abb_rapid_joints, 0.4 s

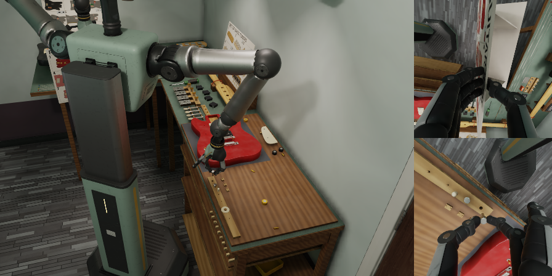R joints 17 107 -101 138 -7 -27 11, 85 -399 81, 1 8 -100, 19 98 8, 8, tips 0 -13 144, 23 85 142, 0 13 146, -23 86 142. L joints 157 62 -147 118 -84 21 -3, 433 413 402, 6 5 -100, 72 69 8, 0, tips 0 9 144, 23 -6 146, 0 -6 146, -23 -6 146. Torso joints 871. Base. Camera -1059 -747 1122, 77 26 -59, 33 -94 2
T_ROB_R: MoveAbsJ [17.3,107.2,-101.0,138.0,-6.8,-26.6,11.4], vmax, fine, tool0;
T_ROB_R: g_MoveTo 8.4;
T_ROB_R: Set_thumb [0.0,-12.9,144.4];
T_ROB_R: Set_index [23.0,84.9,142.2];
T_ROB_R: Set_middle [0.0,13.2,145.9];
T_ROB_R: Set_ring [-23.0,85.9,141.6];
T_ROB_L: MoveAbsJ [157.1,62.5,-146.7,118.2,-83.8,21.3,-2.9], vmax, fine, tool0;
T_ROB_L: g_MoveTo 0.0;
T_ROB_L: Set_thumb [0.0,9.1,143.8];
T_ROB_L: Set_index [23.0,-6.1,145.7];
T_ROB_L: Set_middle [0.0,-6.1,145.7];
T_ROB_L: Set_ring [-23.0,-6.0,145.6];
Set_torso [870.5];
Set_base [0.0,0.0,0.0];

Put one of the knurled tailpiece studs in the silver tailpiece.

T_ROB_R: MoveAbsJ [20.4,105.7,-82.7,137.5,-31.3,-22.6,-6.2], vmax, fine, tool0;
T_ROB_R: g_MoveTo 0.0;
T_ROB_R: Set_thumb [0.0,-1.9,139.3];
T_ROB_R: Set_index [23.0,79.4,144.5];
T_ROB_R: Set_middle [0.0,-4.6,138.1];
T_ROB_R: Set_ring [-23.0,81.1,143.9];
T_ROB_L: MoveAbsJ [157.2,62.4,-146.6,118.3,-83.8,21.3,-2.9], vmax, fine, tool0;
T_ROB_L: Set_thumb [0.0,-12.7,130.9];
T_ROB_L: Set_index [23.0,8.5,138.2];
T_ROB_L: Set_middle [0.0,7.8,138.8];
T_ROB_L: Set_ring [-23.0,8.1,138.5];
Set_base [-0.1,0.0,0.0];
